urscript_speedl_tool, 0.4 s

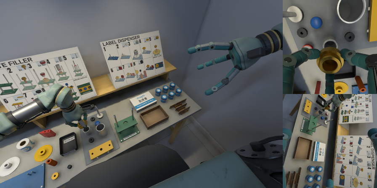R 203 230 325, -79 60 12, -16 -40 90, 142, tips 0 -82 147, 71 41 147, -71 41 147. L -332 578 311, 0 100 0, 75 1 -66, 43, tips 0 29 146, 25 -14 146, -26 -15 146. Base. Camera 1501, 0 73 68, 100 0 0

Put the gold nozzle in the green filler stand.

speedl(in_tool([0.000, 0.001, 0.000, 0.00, 0.00, 0.00]), a=5) # right
rq_move(0) # right
set_thumb([0.000, 0.000, 0.000]) # right
set_index([0.000, 0.000, 0.000]) # right
set_middle([0.000, 0.000, 0.000]) # right
speedl(in_tool([0.027, 0.008, -0.043, 0.00, 0.00, 0.07]), a=5) # left
rq_move(205) # left
set_thumb([0.000, 0.000, 0.000]) # left
set_index([0.000, 0.000, 0.000]) # left
set_middle([0.000, 0.000, 0.000]) # left
set_base([0.000, 0.000, 0.000])
